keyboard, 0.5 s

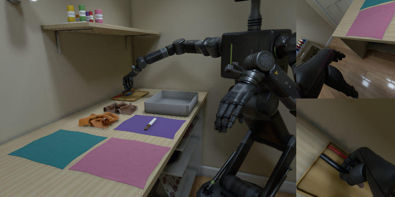R -156 315 1612, 0 100 0, -93 0 37, 12, tips 15 32 125, 21 59 126, 4 58 125, -12 55 121, -28 54 109. L 267 258 682, 0 100 0, 85 0 53, 96, tips 15 12 123, 21 -106 124, 4 -106 125, -13 -107 122, -28 -104 102. Base. Camera 1191, 0 24 97, 100 2 0

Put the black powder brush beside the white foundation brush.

R> d20 r33 s62 x12
